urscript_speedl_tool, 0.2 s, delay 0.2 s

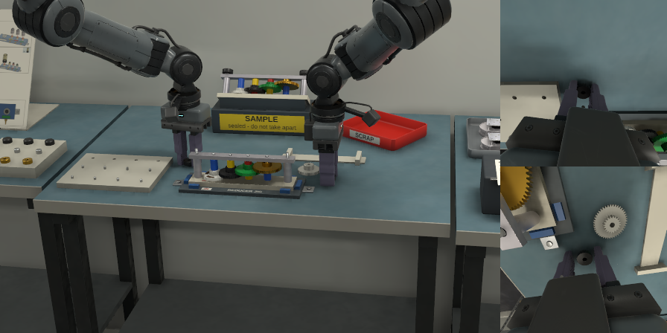R 128 678 1532, 0 100 0, 22 0 98, 36. L -160 678 1645, 0 100 0, 92 0 -40, 23. Base. Camera 693, -2 39 92, 100 4 0

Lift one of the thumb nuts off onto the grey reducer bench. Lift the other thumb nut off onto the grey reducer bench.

speedl(in_tool([0.000, 0.000, 0.000, 0.00, 0.00, 0.00]), a=5) # right
rq_move(157) # right
speedl(in_tool([0.000, 0.000, 0.000, 0.00, 0.00, 0.00]), a=5) # left
rq_move(157) # left
set_base([0.000, 0.000, 0.00])
